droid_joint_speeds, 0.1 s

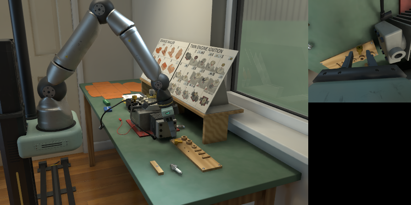R joints 16 30 -8 117 13 19 -14, 508 -193 70, 24 -9 -97, 35 94 0, 40. Torso joints 488. Base. Camera 42 -1212 539, 33 90 -29, 94 -35 0

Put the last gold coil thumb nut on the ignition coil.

[0.00, 0.01, 0.00, -0.01, 0.00, 0.01, 0.00, 0.64, -0.001, 0.000, 0.000, 0.00]
